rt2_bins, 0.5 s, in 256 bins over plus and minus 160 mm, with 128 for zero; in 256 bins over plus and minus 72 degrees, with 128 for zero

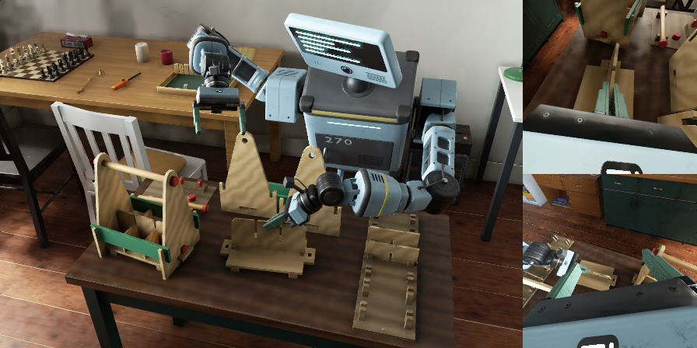R 521 -318 376, 78 34 -53, 48 -86 16, 110. L 569 -176 113, 20 -77 -60, -98 -11 -19, 6. Base. Camera 1598 126 1010, -79 -25 -56, -28 96 -2

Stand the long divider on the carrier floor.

0 128 128 128 128 128 128 0 135 129 126 127 138 129 255 128 128 128
